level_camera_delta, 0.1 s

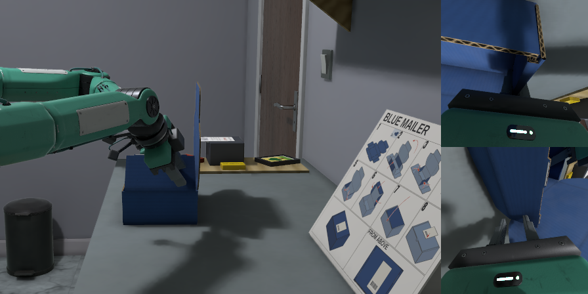R -81 274 1156, 36 72 59, -7 -61 79, 36. L -114 361 1408, 52 85 4, -8 0 100, 9. Base. Camera 1255, 0 19 98, 100 -2 0

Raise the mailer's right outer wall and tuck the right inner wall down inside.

R499519516500500500501 L500501500500501500492
